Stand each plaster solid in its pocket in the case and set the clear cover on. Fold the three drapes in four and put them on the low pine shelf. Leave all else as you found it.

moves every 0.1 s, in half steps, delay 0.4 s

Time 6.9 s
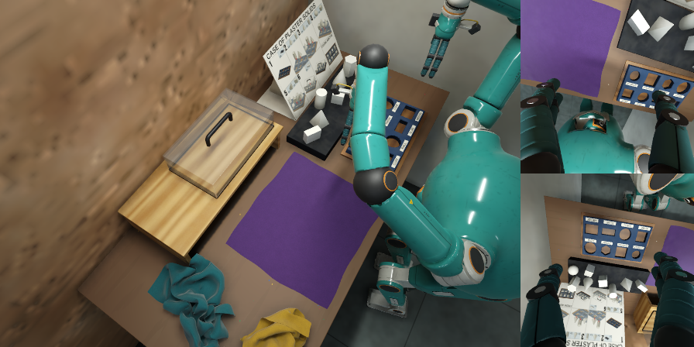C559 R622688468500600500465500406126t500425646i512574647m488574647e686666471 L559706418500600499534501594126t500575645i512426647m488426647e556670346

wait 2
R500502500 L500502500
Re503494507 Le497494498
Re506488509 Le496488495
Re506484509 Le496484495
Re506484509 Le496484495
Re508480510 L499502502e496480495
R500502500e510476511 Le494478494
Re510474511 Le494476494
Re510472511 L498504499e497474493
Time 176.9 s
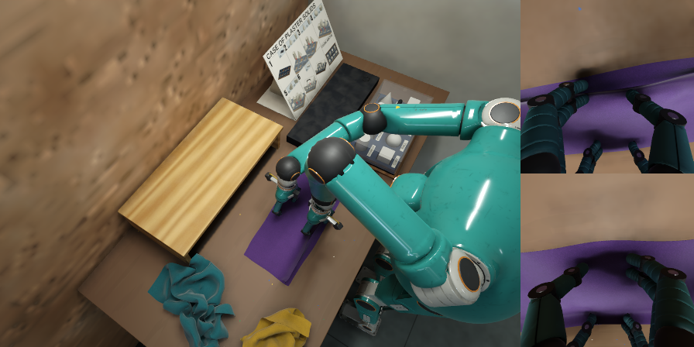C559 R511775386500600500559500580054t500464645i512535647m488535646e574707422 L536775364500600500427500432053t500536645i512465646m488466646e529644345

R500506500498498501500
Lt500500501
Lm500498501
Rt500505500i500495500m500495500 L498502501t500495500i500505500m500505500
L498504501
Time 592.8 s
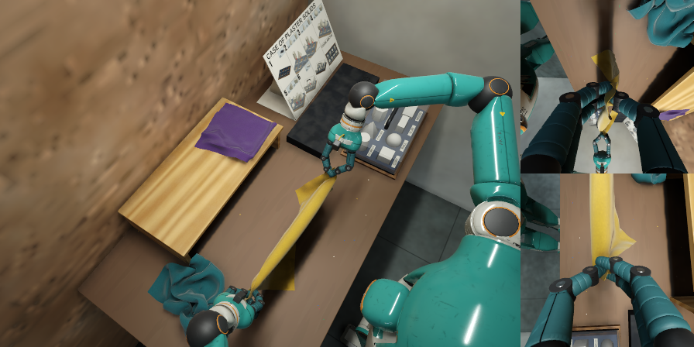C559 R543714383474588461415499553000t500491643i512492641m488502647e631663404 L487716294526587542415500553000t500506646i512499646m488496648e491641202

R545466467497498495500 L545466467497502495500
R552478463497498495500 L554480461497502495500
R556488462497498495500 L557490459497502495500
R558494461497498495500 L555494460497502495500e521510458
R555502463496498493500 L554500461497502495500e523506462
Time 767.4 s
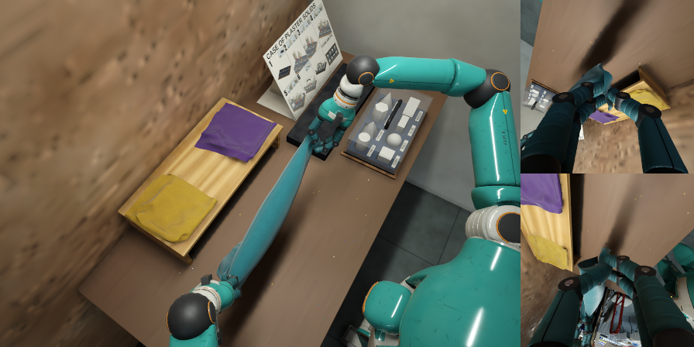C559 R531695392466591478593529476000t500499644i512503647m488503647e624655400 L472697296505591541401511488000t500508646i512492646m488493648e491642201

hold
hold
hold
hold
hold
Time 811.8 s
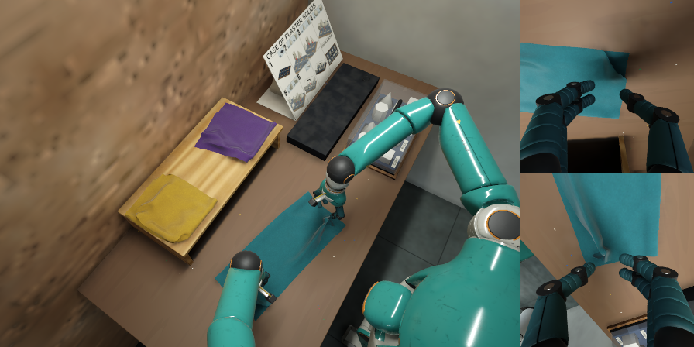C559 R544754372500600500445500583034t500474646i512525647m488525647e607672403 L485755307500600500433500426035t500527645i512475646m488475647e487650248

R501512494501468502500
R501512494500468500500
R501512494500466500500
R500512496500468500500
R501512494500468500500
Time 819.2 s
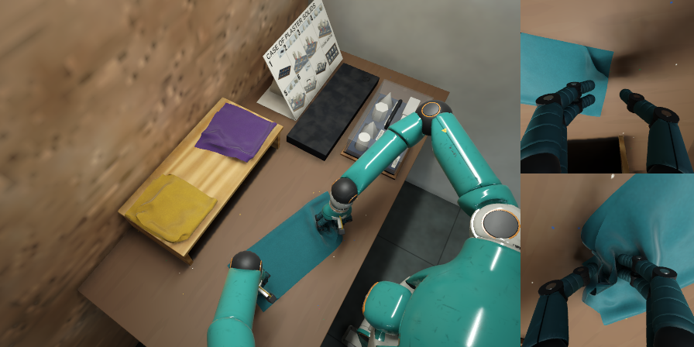C559 R549775368500600500401500490027t500478645i512523646m488522646e605683403 L485755307500600500433500426035t500527645i512475646m488475647e487650248

R496464500499514498500
R493464500499522498500
R493464500500528500500
R493466500500532500500
R490468499499530498500
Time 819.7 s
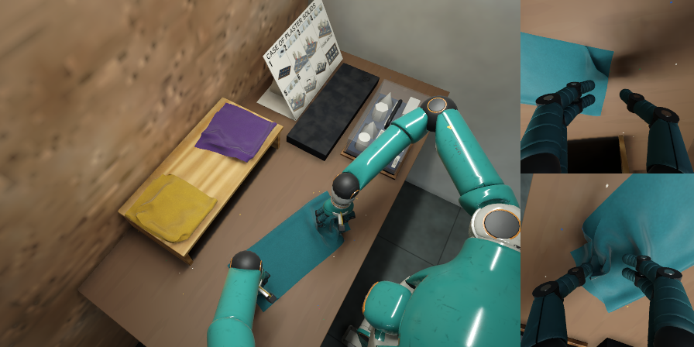C559 R549767368500600500400500497043t500470645i512529647m488529646e607680404 L485755307500600500433500426035t500527645i512475646m488475647e487649248

R492472498499524498500
R494480499500518500500
R497492499500510500500
hold
hold
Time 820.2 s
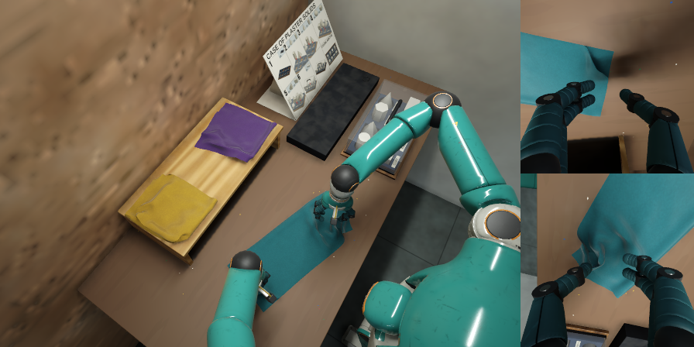C559 R547758368500600499403501524043t500469645i512530647m488530646e607675403 L485755307500600500433500426035t500527645i512475646m488475647e487650248

R500500500
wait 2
R494500502500506500500t500502500i500498500m500499500 L501502502t500501500i500499500m500499500
R487498499500514500500t500506499i500496499m500496499 L504506502500498500500
R480498498500522500500t500502500i500499500m500499500 L507508503500496500500
R476496499500530500500t500499500 L507510503500496500500
R475496497500532500500e475496494 L507510503500496500500
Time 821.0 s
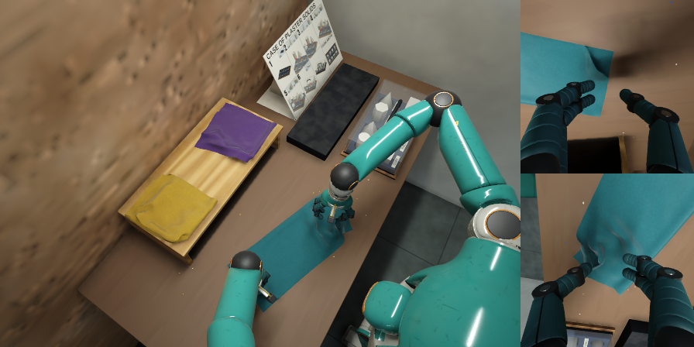C559 R546756367500600499404501530043t500469645i512530647m488530646e607674403 L485755307500600500433500426035t500527645i512475646m488475647e487650248

R473496498500532500500 L507510503500494500500
R473496498500532500500 L508508502500494500500
R473496498500530500500 L508508502500496500500
R475496497500530500500 L507510503500496500500
R475496497500532500500 L507510503500494500500
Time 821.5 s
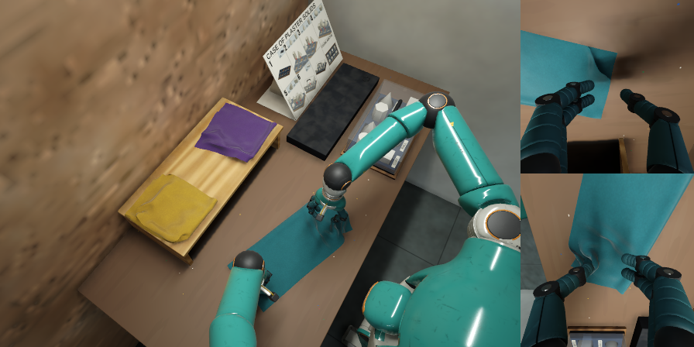C559 R541755367500600499413500550040t500471645i512528646m488528646e602674402 L487757307500600500435499424036t500527645i512474646m488474647e487650249

R473496498500532500500 L507510503500494500500
R473496498500532500500 L508510502500496500500
R473496498500532500500 L508510502498496501500
R473496498500530500500 L507510503498494501500
R473496498500530500500 L507510503500494500500
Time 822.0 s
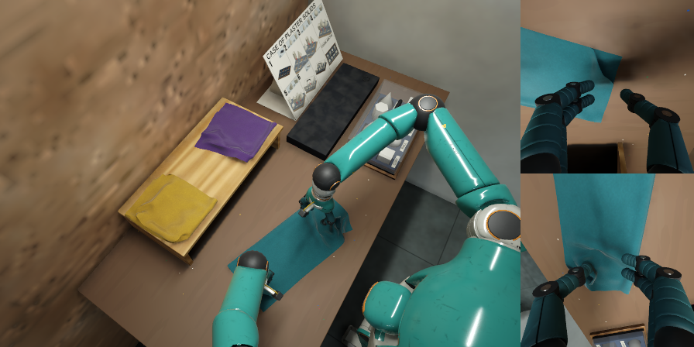C559 R533754367500600500433500574041t500471645i512528646m488528646e596675401 L489759308499600500439499421036t500527645i512474646m488474647e488651252

R473496498500532500500 L507510503500496500500
R473496498500532500500 L508510502500496500500
R475496497500530500500 L508510502500494500500
R475496497500530500500e478494488 L507510503500494500500
R475496497500530500500 L507508503500496500500
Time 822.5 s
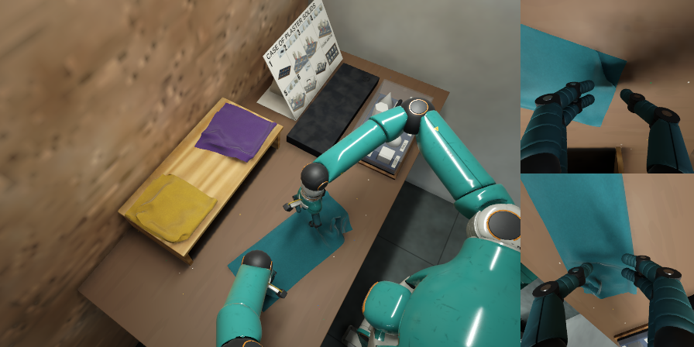C559 R527753366500600500455500589041t500471645i512528646m488528646e590676399 L490762309499600499443498418036t500527645i512474646m488474647e488652254

R478496500500526500500 L507506503500496500500
R486500500500518500500 L506506501
R493498500500510500500
L500500500
hold
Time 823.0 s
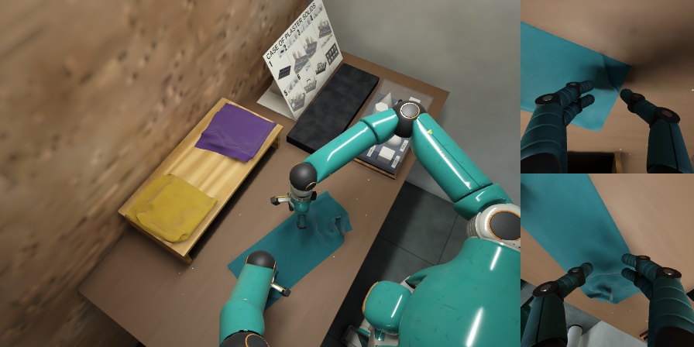C559 R518751366500600500486500599041t500471645i512528646m488528646e584675396 L493764309499600499447498415036t500527645i512474646m488474647e489653257

hold
L500502500505500497500t500499500i500501500m500501500
L501502497512500492500t500492498i500506499m500506499
L501504494519500488500t500498500i500502500m500502500
L501506494522500486500t500491498i500507498m500507498
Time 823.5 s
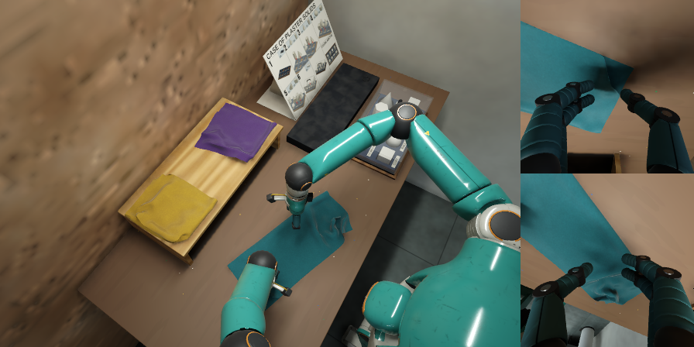C559 R517751365500600500495500600041t500471645i512528646m488528646e583676395 L493765310499600499448498415036t500527645i512474646m488474647e490653257

L501508494524500485500t500502501i500499500m500499500
L501506497525500484500t500496499i500504499m500504499
L500506496525500484500t500503501i500498501m500498501
L500508496525500484500
L502516496520500487500t500503501
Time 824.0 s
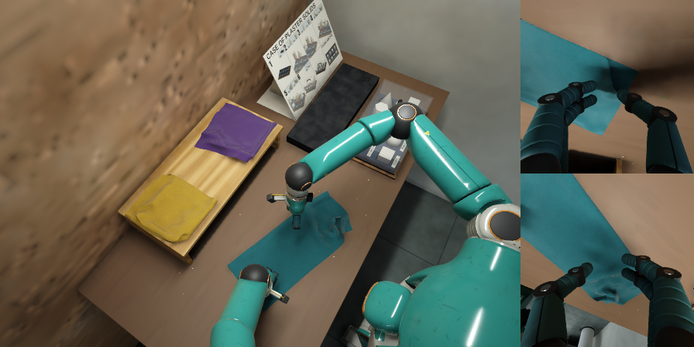C559 R517751365500600500495500600041t500471645i512528646m488528646e583676395 L494766309508599513449516416025t500521644i512479645m488479646e485655249

L502524499515500493500
L504526502
L504524502502500499500
L501514502
hold
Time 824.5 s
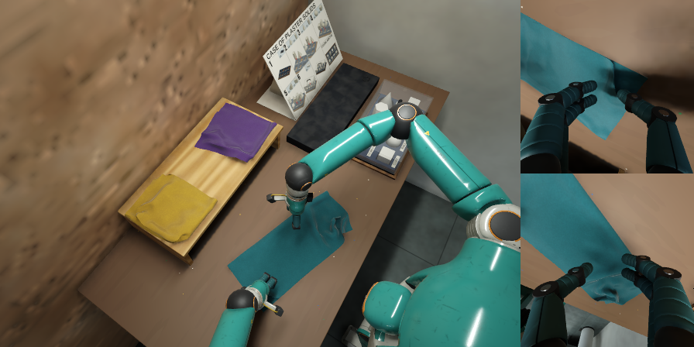C559 R517751365500600500495500600041t500471645i512528646m488528646e583676395 L495769309521592534453540422029t500523645i512478646m488478646e479665233

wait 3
Lt500496500i500504500m500504500
hold
Lt500496500i500504500m500504500
Lt500496500i500504500m500504500
Lt500496500i500504500m500504500
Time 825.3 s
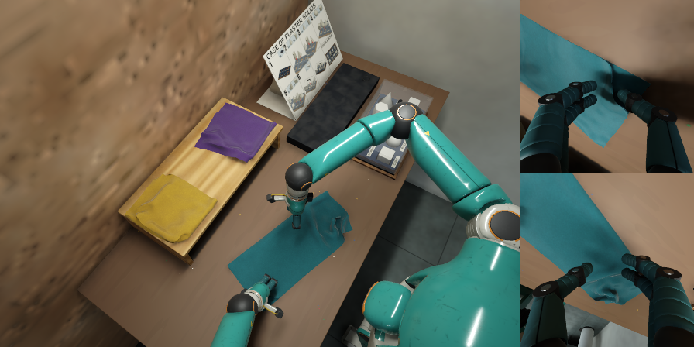C559 R517751365500600500495500600041t500471645i512528646m488528646e583676395 L495773309522591536453542422029t500524645i512477646m488477646e479669233

Lt500496500i500504500m500504500
Lt500496500i500504500m500504500
Lt500496500i500504500m500504500
Lt500496500i500504500m500504500
Lt500496500i500504500m500505500
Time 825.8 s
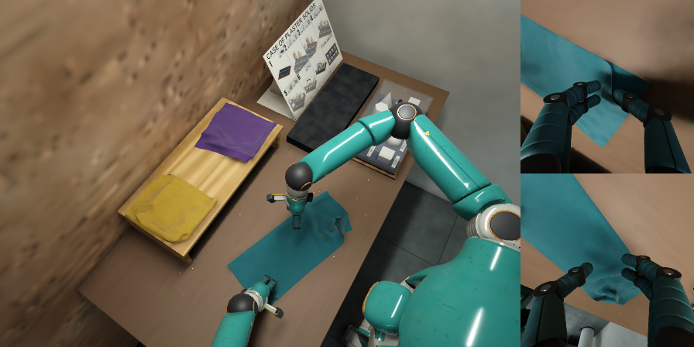C559 R517751365500600500495500600041t500471645i512528646m488528646e583676395 L495773309522591536453542422016t500517645i512484646m488484646e479669233

Lt500496500i500504500m500505500
Lt500496500i500504500m500505500
Lt500496500i500505500m500505500
Lt500496500i500505500m500505500
L500502500t500496500i500505500m500505500
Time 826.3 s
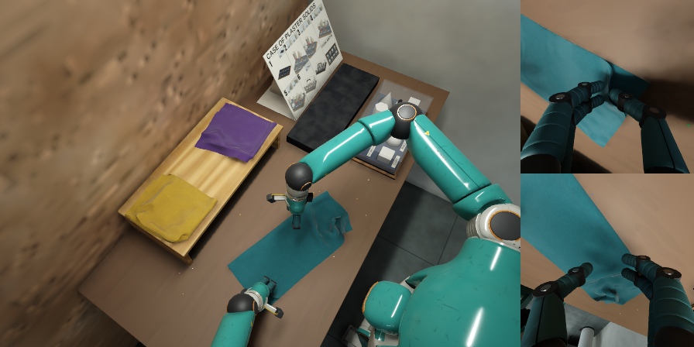C559 R517751365500600500495500600041t500471645i512528646m488528646e583676395 L495773309522591536453542422005t500511645i512489646m488490646e479669233

L501504502t500495500i500505500m500506500
Lt500494499i500506499
L499502503t500493497i500506497m500506497
L499502503500498500500t500482491i500514494m500515493
L501504502t500474484i500521489m500522488
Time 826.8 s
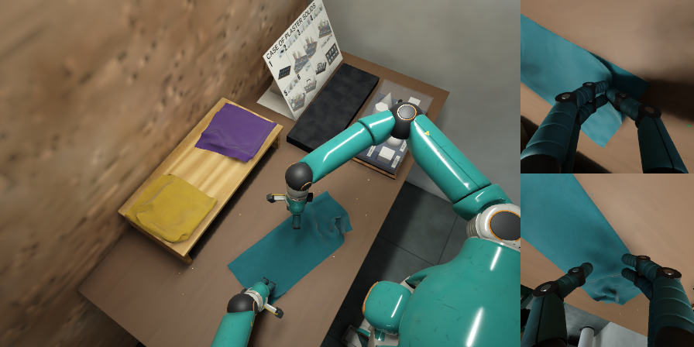C559 R517751365500600500495500600041t500471645i512528646m488528646e583676395 L495773309522591536453542422000t500508646i512494647m488494647e479669233

Lt500472483i500522488m500523487
L500502500
L500502500
hold
hold
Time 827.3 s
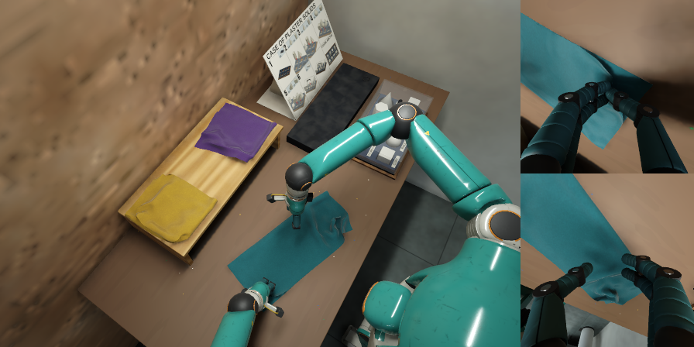C559 R517751365500600500495500600041t500471645i512528646m488528646e583676395 L495774310522591536454542422000t500506646i512497647m488496648e479670234

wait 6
L501494502497500499500
L501488502492500503500
L499482503488500508500
L501476502485500510500
L501474502483500511500
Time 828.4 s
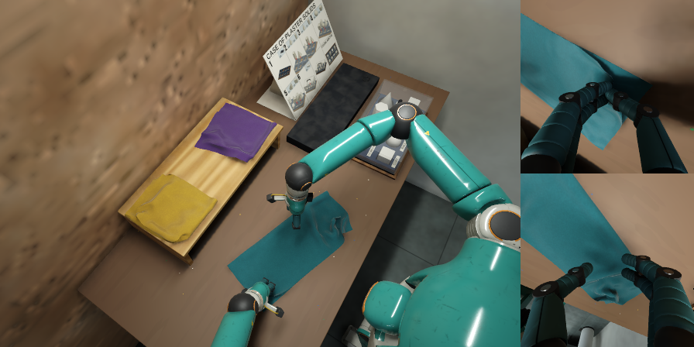C559 R517751365500600500495500600041t500471645i512528646m488528646e583676395 L495775310522591536454542422000t500506646i512498646m488496648e479670234

L502474503483502511500
L499476503482502509500
L499476503484500508500
L502480503488500508500
L501486502492500505500
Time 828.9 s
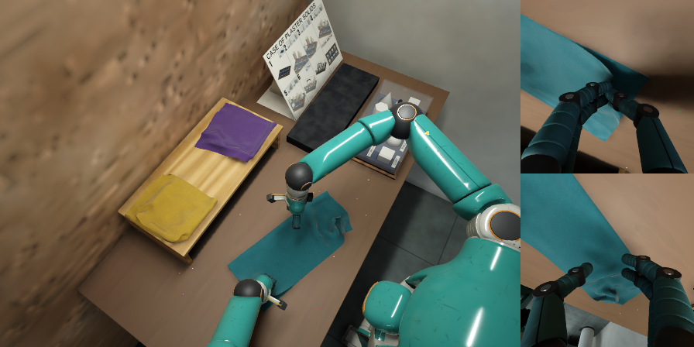C559 R517751365500600500495500600041t500471645i512528646m488528646e583676395 L495769310515596524451528418000t500506646i512498646m488496648e482661241

L500492500495500503500
hold
hold
hold
hold
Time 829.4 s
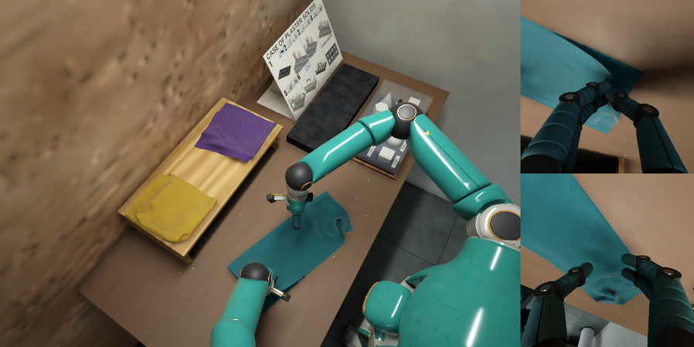C559 R517751365500600500495500600041t500471645i512528646m488528646e583676395 L495764310508599512449515415000t500506646i512498646m488496648e485654248

hold
L501502502
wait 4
R504500507 L500500500495500503500
R511500514500502500500 L501498502490500506500
R520498520500506500500 L505498504483500511500
R524496527500506500500 L505500504480500513500
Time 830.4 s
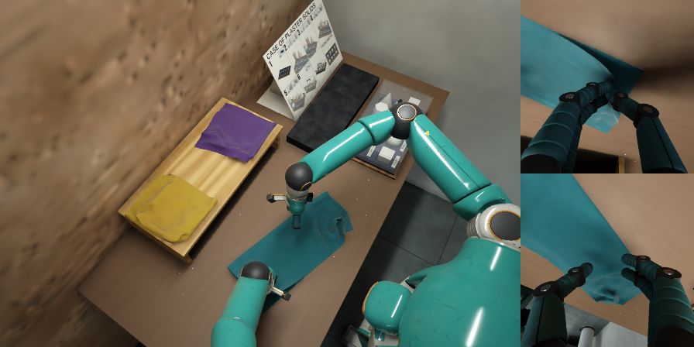C559 R517751365500600500495500600041t500471645i512528646m488528646e583676395 L495764311508599512449514415000t500506646i512498646m488496648e486654249

R525496529500506500500 L503500505478500514500
R525498529500508500500 L503500505478500514500t500475484i500512493
R525498529500508500500 L503500505478500514500i500509495
R527496531500506500500 L502500503478500514500t500479486
R525496529500506500500 L502500503476500515500
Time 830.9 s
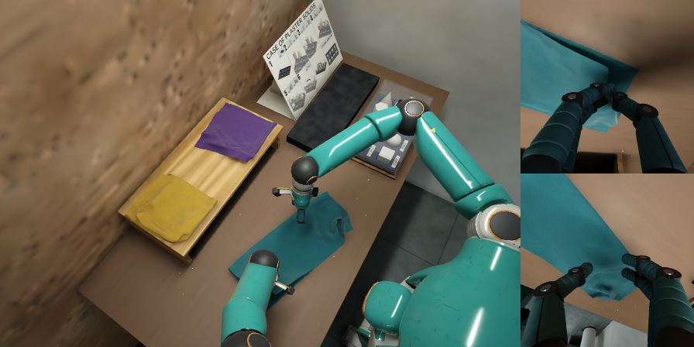C559 R521750371500600500499500600041t500471645i512528646m488528646e587675397 L496764311500600498448498414000t500503645i512507642m488495648e490652257

R525496529500506500500 L503500505476500515500
R525498529500506500500 L503500505478500514500
R525498529500506500500 L502500503478500514500
R525496529499508498500 L502502503478500514500
R525496529499508498500 L502502503478500514500
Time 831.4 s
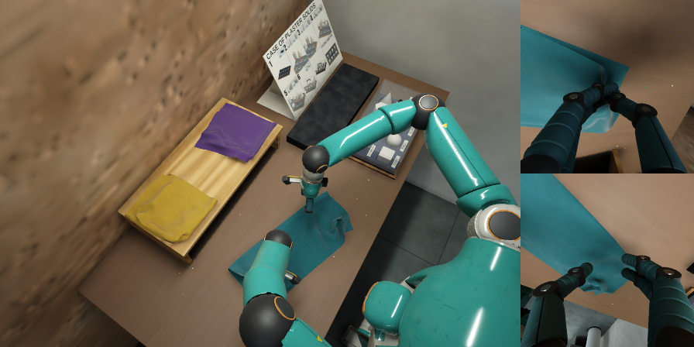C559 R528750378500600500506500600041t500471645i512528646m488528646e596674401 L496763311486596477450473418000t500501644i512507642m488494648e498653271

R525498529502506499500 L502502503478500514500
R525496529502506499500 L502502503478500514500
R527496531500506500500 L502502503476500515500
R525496529500506500500e530488502 L502502503476500515500
R525498529500508500500e527488502 L502502503478500514500t500480487
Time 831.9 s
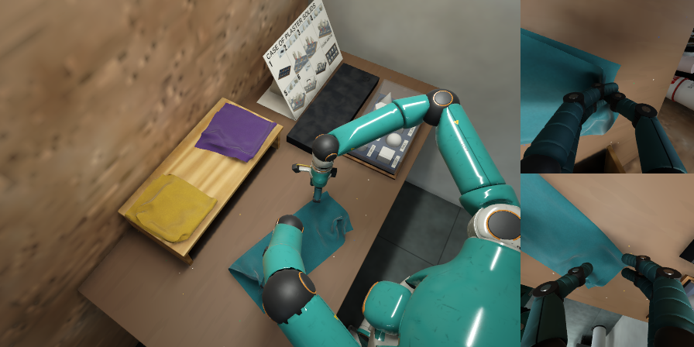C559 R536749386500600500512500599041t500471645i512528646m488528646e605673403 L496763312474587457456450426000t500501643i512507642m488494648e507658283

R523496528500508500500 L502502503480502513500
R519498523 L501504502481502512500
R514496517500502500500 L499500503487500509500
R508500509500502500500 L501502502493500504500
hold
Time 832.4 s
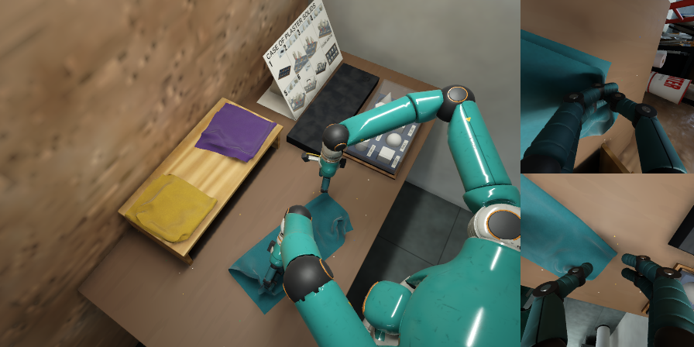C559 R543748395500600500519500598041t500471645i512528646m488528646e613670404 L496763313463571441464430439000t500500643i512507642m488494648e517668293

hold
hold
hold
R504498502 L500500504501500497500
R506498506 L500500512
R511498510 L500502519501502497500
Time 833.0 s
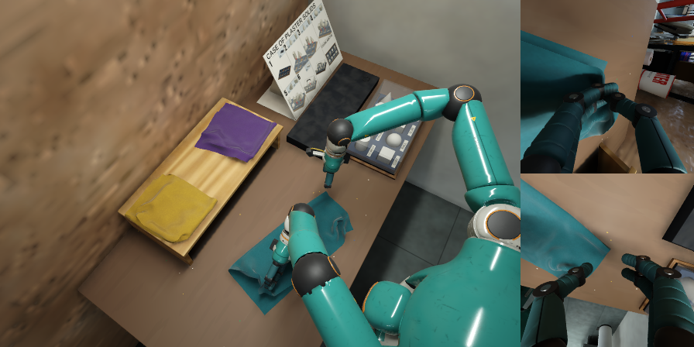C559 R546748398500600500521500598041t500471645i512528646m488528646e617670404 L496764313459564435467423445000t500500643i512507642m488494648e521675296

R515500512 L499504524500504496500
R515498512 L500502526501504494500
R515498512500502500500 L501504528
R515498512 L500506526502502496500
R513498509 L502508525501502494500
R510498508 L502510525502504496500e506534501
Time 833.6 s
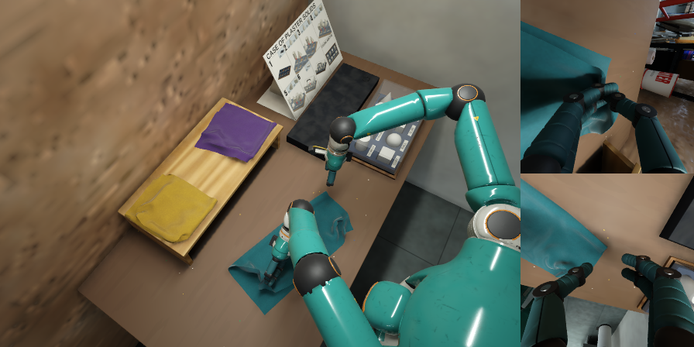C559 R548747399500600500521500598041t500471645i512528646m488528646e619669404 L496764317460565436464424445000t500500643i512507642m488494648e522678297

R510498508 L501512523502504496500e504536500
R512498507 L501512523502502496500e513538501
R510498505 L502512522502502496500e517538504
R508498505 L502510518502502496500e514530503
R505500504 L500508512e510522501
